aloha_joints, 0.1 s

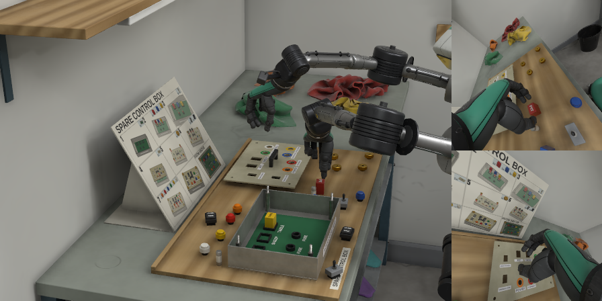R joints 113 12 -84 67 58 -96 79, 662 -38 186, 0 -1 -100, 88 -48 1, 26, tips 15 26 124, 24 68 125, 6 67 125, -10 40 66, -21 39 60. L joints -52 147 65 103 125 -42 -28, 483 -17 86, -1 1 -100, -15 99 1, 38, tips 15 -20 124, 24 -73 125, 6 -73 125, -10 -40 66, -22 -39 60. Torso joints 168. Base. Camera 162 1782 898, 29 -88 -38, -95 -31 -2
[-0.911, 2.559, 1.131, 1.801, 2.189, -0.731, -0.483, 0.39, 0.015, -0.020, 0.124, 0.024, -0.073, 0.125, 0.006, -0.073, 0.125, -0.010, -0.040, 0.066, -0.022, -0.039, 0.060, 1.970, 0.205, -1.458, 1.173, 1.019, -1.683, 1.376, 0.27, 0.015, 0.026, 0.124, 0.024, 0.068, 0.125, 0.006, 0.067, 0.125, -0.010, 0.040, 0.066, -0.021, 0.039, 0.060, 0.168, 0.000, 0.000, 0.000]

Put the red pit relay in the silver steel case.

[-0.989, 2.559, 1.203, 1.787, 2.109, -0.752, -0.463, 0.39, 0.015, -0.020, 0.124, 0.024, -0.073, 0.125, 0.006, -0.072, 0.125, -0.010, -0.040, 0.066, -0.021, -0.039, 0.060, 1.973, 0.204, -1.457, 1.173, 1.020, -1.685, 1.375, 0.27, 0.015, 0.027, 0.124, 0.024, 0.068, 0.125, 0.006, 0.067, 0.125, -0.010, 0.040, 0.065, -0.021, 0.039, 0.060, 0.167, 0.000, 0.000, 0.000]
